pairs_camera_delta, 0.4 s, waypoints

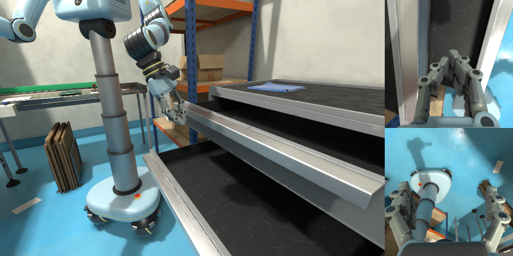R -860 -217 571, 3 94 35, -96 -8 28, 104. L -32 -21 526, 44 85 30, -77 53 -36, 0. Camera 1072, -3 -94 -35

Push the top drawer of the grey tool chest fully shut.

R: position x=+0 y=+0 z=+0 rotation rx=+0.0 ry=+0.0 rz=+0.0 | L: position x=+50 y=+1 z=+22 rotation rx=+0.2 ry=+0.6 rz=-0.9 grip=+1
